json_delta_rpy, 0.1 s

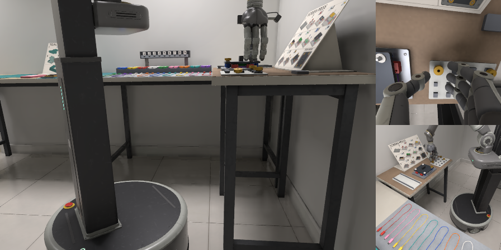R 520 -254 916, -4 -5 -100, -60 -79 7, 38, tips 0 -32 176, 30 29 178, 0 29 178, -30 29 178. Base. Camera -254 -997 909, 51 82 -26, 85 -53 -2

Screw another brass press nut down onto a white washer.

{"arm": {"position": {"x": -0.1, "y": -0.4, "z": -0.5}}}
